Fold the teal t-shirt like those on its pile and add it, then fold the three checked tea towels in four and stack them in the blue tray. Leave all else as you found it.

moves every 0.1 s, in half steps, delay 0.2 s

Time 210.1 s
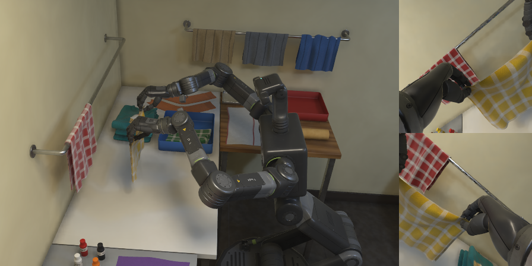C533 R449730646445583495417445493000t516540623i521554625m504555625r487554621l473553610e535721717 L446730591446583511582555484000t516461623i521447625m504448625r487454621l472450610e523725512

R453544501500500498500 L451546499498498498500
R461552501 L459550500
R482556501 L480556500
R502562500e497528507 L504562499
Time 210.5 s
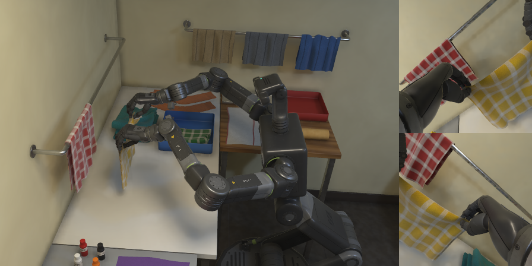C533 R437741645447585496416447493000t516540623i521554625m504555625r487554621l473553610e530726713 L434740591448584510583553484000t516461623i521447625m504448625r487454621l472450610e520730515

R523560498 L525560499
R537556499 L537556497
R549548497 L547548497e513518474
R555542498 L556544496
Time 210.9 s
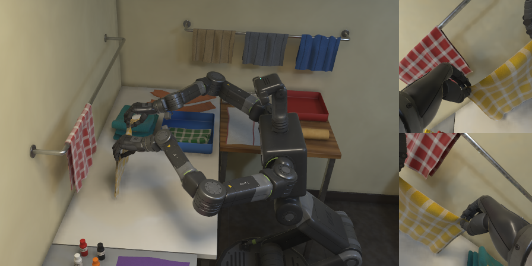C533 R435753645447585496416447493000t516540623i521554625m504555625r487554621l473553610e529732714 L433753591448585510583553484000t516461623i521447625m504448625r487454621l472450610e519736514

R560538497 L561538499
R560538497e514512521 L559538499
R558542497 L556542496500500500500
R555546498500500500500 L556544496
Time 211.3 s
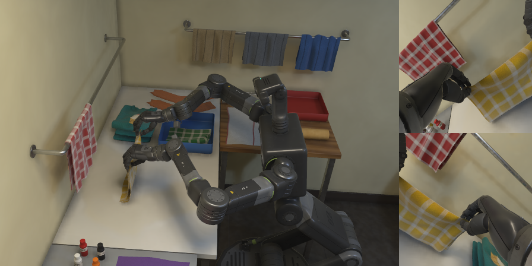C533 R446762645447584496416446493000t516540623i521554625m504555625r487554621l473553610e531737719 L443762590447584510583554484000t516461623i521447625m504448625r487454621l472450610e522740509

R553548498500500502500 L554548496500500502500
R551546497 L551546497
R552548495500500502500 L551548497502500502500
R554550496500500502500e506526511 L553548498
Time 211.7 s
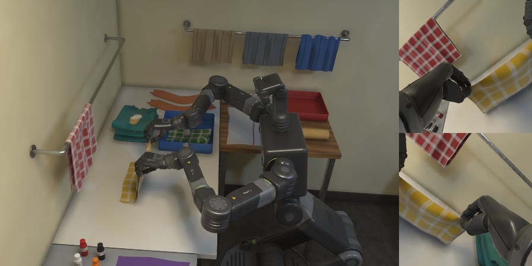C533 R457771644446584496416446493000t516540623i521554625m504555625r487554621l473553610e534741722 L454771589447584510582554484000t516461623i521447625m504448625r487454621l472450610e524745504

R553550498 L553550498502500502500e511524486
R553548498500500502500 L553548500
R551546497500500502500 L551546497500500502500
R553548498500500502500 L551548497500500502500
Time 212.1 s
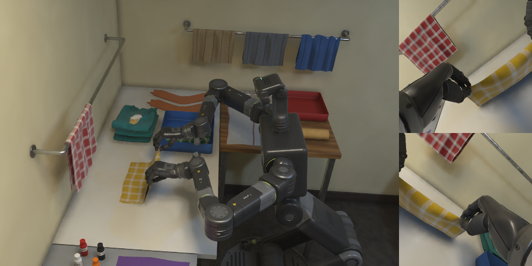C533 R467782644445583495417444493000t516540623i521554625m504555625r487554621l473553610e535747724 L464782589445583511582556484000t516461623i521447625m504448625r487454621l472450610e527751502

R551546497500500502500 L551548497
R549544497500500502500e502530500 L549544499499500504500
R545542498502500502500e500528498 L547540499
R541536498e500528498 L541536498500500502500
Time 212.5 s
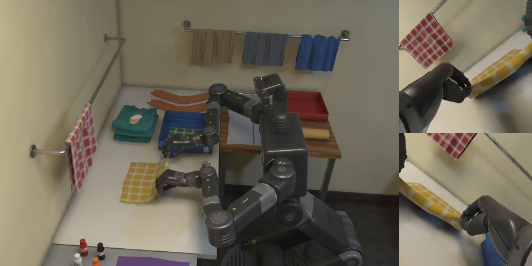C533 R477791643443582495418443493000t516540623i521554625m504555625r487554621l473553610e536754725 L474791588444582511581557484000t516461623i521447625m504448625r487454621l472450610e529758500

R535530498500500502500e500526498 L535530498
R527524499 L527524499502500502500
R516512499500500502500 L516514499
L508504500500500500500
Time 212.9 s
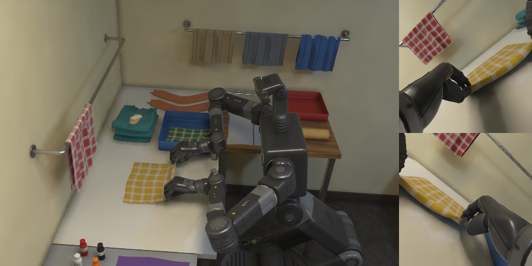C533 R485799643442581495419442493000t516540623i521554625m504555625r487554621l473553610e536760725 L482799588443581511580558485000t516461623i521447625m504448625r487454621l472450610e530764500

hold
hold
hold
hold
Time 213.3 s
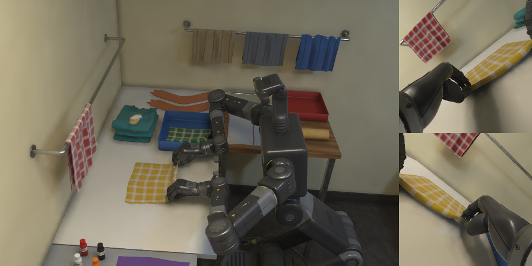C533 R487801643441581495420441493000t516540623i521554625m504555625r487554621l473553610e536761725 L484801588442581511579559485000t516461623i521447625m504448625r487454621l472450610e530765500

hold
L500498502
hold
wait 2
R502498500501500494500t501508497i500496498m500498499r500502500l499501500 L502498500499500496500t500491497i499504498m500502499r500498500l500498500
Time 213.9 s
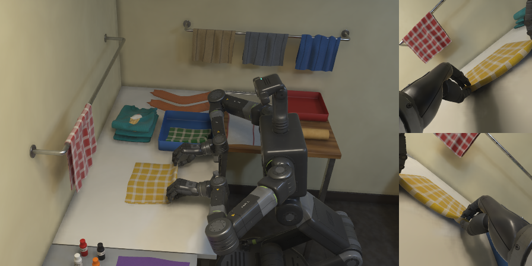C533 R487801643441581495419441493000t516540623i521554625m504555625r487554621l473553610e536761725 L484801588442581511579559485000t516461623i521447625m504448625r487454621l472450610e530765500

R502498498500500488500t500498500i500504500m500505501r500508501l498509500 L502498500498500489500t500501500i499496500m500494500r499489501l499493500e496482501
R504498499501500484500t499487501i500513500m500512500r500510501l499513500 L504498501497500483500t499511501i500486500m500487500r500480501l499481501
R506498499501500482500t499483501i500516500m500514500r500513501l500514500 L508498500495500481500t499516501i500483500m500484500r499478501l500482500
R510498500502500478500r500510500l501510500 L512498500496500479500m500487500r501486500
R510496500502500476500r500507500l501509500 L512494500496500477500r501493499l501493499
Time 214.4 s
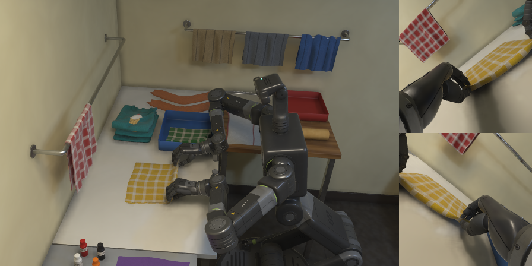C533 R487801643446584495416445493001t516540623i521555625m504558625r487558621l472557610e536759725 L484801588446584511582555484001t516461623i521445625m504445625r487448622l472446610e529763500

R513492498502500476500 L512494500495500475500l501496499
R513490498503498474500 L510490500495502475500
R512476500503492472500r500501500e505456507 L510476500493508472500
R512462500504486470500e510444510 L511462498493512472500l500499500
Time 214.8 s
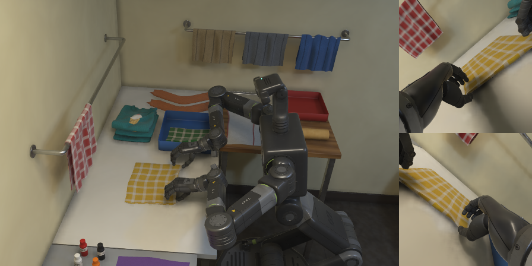C533 R489801643459591497409459492031t515524624i521570625m504570625r487570622l472571610e536756725 L487801588460591508589541483032t515476624i521430625m504430625r488430622l472429609e528759501

R510454500505482472500 L511454498493516472500
R506456499505478474500 L511458498493518474500e508452491
R501460496504472480500 L509458496493522482500e515458486
R495462493503468486500 L510462490496522489500
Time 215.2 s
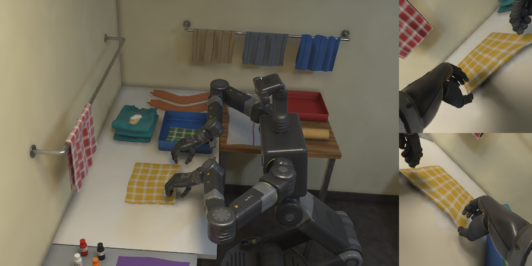C533 R493795642480598497403480484032t515523624i521570625m504570625r487571622l473573610e537746726 L489796588480598505594520474033t515477624i521429625m504430625r488429621l472427609e529751499

R492464490503464493500 L510464481498522491500
R492466486503464493500 L509468475498522491500
R493470484503464493500 L507470475498522491500
R492472480503464493500 L505472474497522493500
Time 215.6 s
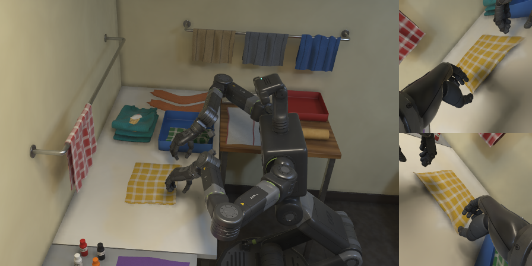C533 R492788641491600497407491463032t515523624i521570625m504570625r487571622l473573610e540740728 L491788586491600504591510460033t515477624i521429625m504430625r488429621l472427609e533744496

R496478479501464496500 L502478476497522495500
R500480478500464498500 L501480476497520495500
R505482472500462498500e490494490 L500482478498520498500
R508482467502462500500e485488483 L500482478498520498500
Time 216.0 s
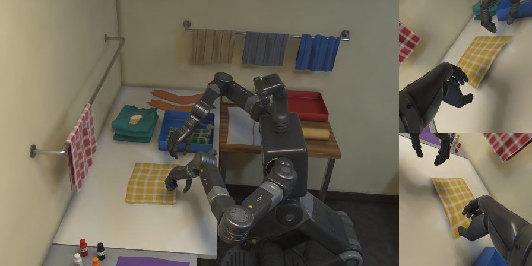C533 R491783637497600498419496441032t515523624i521570625m504570625r487571622l473573610e539738727 L492783581496600503584505446033t515477624i521429625m504430625r488429621l472427609e539743491

R513482462502464500500 L500484478498520500500
R518482459500464500500 L498484477498520500500
R523484453500464498500 L498484477500520500500
R526486448500464500500 L498484477500520498500
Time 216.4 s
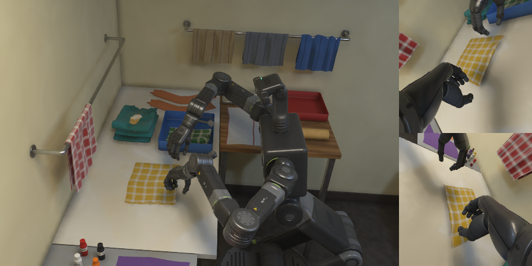C533 R492780631497600498437497422032t515523624i521570625m504570625r487571622l473573610e536736724 L492780576498600502576503435033t515477624i521429625m504430625r488429621l472427609e543743488

R530486440502464500500 L498484477500518500500
R532486437500462500500 L496486477498520500500
R537486432500462500500 L494486477498520500500
R540488430500464500500e466494445 L494488477498520498500
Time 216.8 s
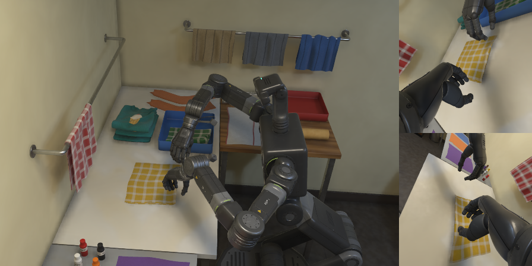C533 R496777622498600498456498410032t515523624i521570625m504570625r487571622l473573610e531736718 L491777572499600502567502426033t515477624i521429625m504430625r488429621l472427609e547743486

R545488423500464500500 L494488477500520500500
R545488421500464500500 L494488477500520500500
R550490416500464498500 L492488476498518500500
R553492412500464498500 L492490476498518498500
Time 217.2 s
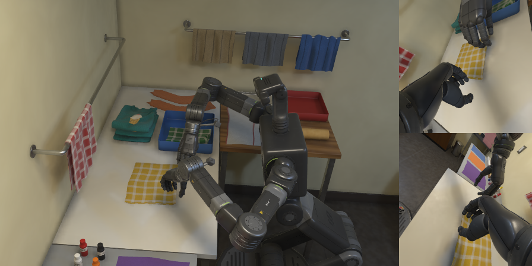C533 R503775608499600499480499402032t515523624i521570625m504570625r487571622l473573610e523735706 L490775567499600501556501417033t515477624i521429625m504430625r488429621l472427609e549744485

R555494411500464500500e471496405 L490492478498518500500
R555492411500466500500e477494406 L490494478500520500500
R552494420500470500500 L491494482500518500500e498494502
R546496429500474500500 L493496484500514500500
